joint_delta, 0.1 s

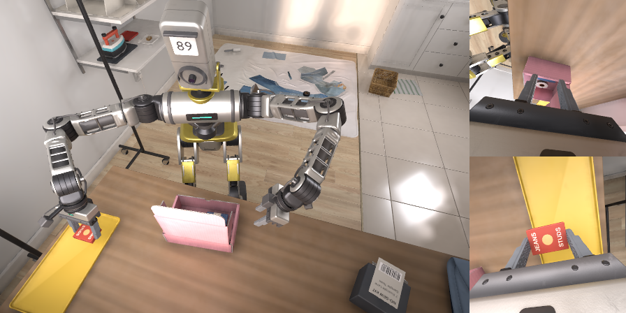R joints 94 70 -87 102 -99 86 50, 477 -379 79, 26 -8 -96, -31 -95 0, 69. L joints 123 45 -125 85 -37 73 103, 476 185 136, -10 -49 -86, 98 -20 0, 40. Torso joints 245. Base. Camera 834 91 850, -65 3 -76, 5 100 0

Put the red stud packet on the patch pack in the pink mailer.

R506492513590508533579490 L500500500501500500500500 B500500500
